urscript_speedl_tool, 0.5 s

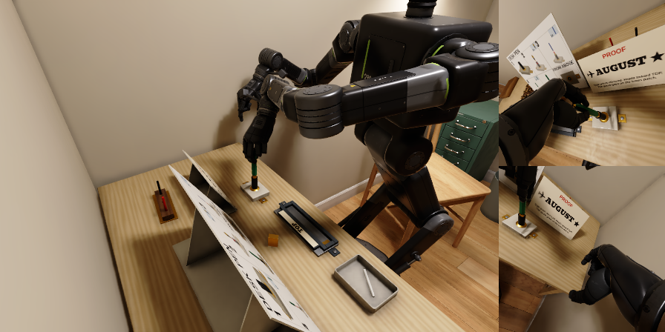R -10 461 1012, 0 100 0, -86 0 -52, 42, tips 15 8 124, 15 85 126, 6 44 74, -10 40 66, -22 39 60. L 2 487 754, -1 100 0, 52 0 85, 6, tips 15 -36 124, 24 -57 125, 6 -58 126, -9 -40 63, -21 -39 57. Base. Camera 633, -2 57 82, 100 3 0

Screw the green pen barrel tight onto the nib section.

speedl(in_tool([0.001, 0.000, -0.001, 0.00, 0.00, 0.00]), a=5) # right
rq_move(144) # right
set_thumb([0.000, 0.000, 0.000]) # right
set_index([0.000, 0.000, 0.000]) # right
set_middle([0.000, 0.000, 0.000]) # right
set_ring([0.000, 0.000, 0.000]) # right
set_little([0.000, 0.000, 0.000]) # right
speedl(in_tool([-0.001, 0.000, 0.000, -0.02, 0.01, 2.07]), a=5) # left
rq_move(255) # left
set_thumb([-0.002, -0.008, -0.003]) # left
set_index([-0.001, 0.005, -0.002]) # left
set_middle([0.000, 0.007, -0.002]) # left
set_ring([-0.002, 0.000, -0.009]) # left
set_little([0.000, 0.000, -0.007]) # left
set_base([0.000, 0.000, 0.000])
